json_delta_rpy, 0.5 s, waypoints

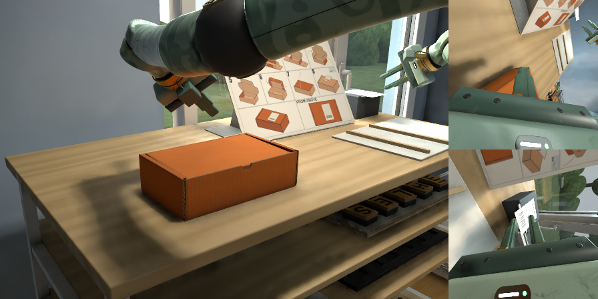R 583 -488 129, 85 -4 -53, 53 -4 85, 22. L 619 154 132, 9 -76 -65, -58 -57 58, 0. Base. Camera -48 703 322, 72 -63 -31, -66 -75 0

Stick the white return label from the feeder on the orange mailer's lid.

{"right": {"position": {"x": 0.3, "y": 0.4, "z": 0.0}}, "left": {"position": {"x": 0.4, "y": 0.6, "z": -0.2}, "grip": 0.02}, "base": {"forward": -3.9, "left": -35.4, "turn_left": -0.3}}
